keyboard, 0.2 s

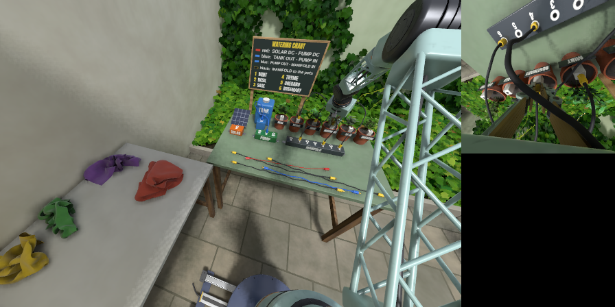R 717 625 891, 41 84 37, -67 0 74, 14. Base. Camera 782, 0 73 69, 100 0 0

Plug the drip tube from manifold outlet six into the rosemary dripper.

> a1 z11
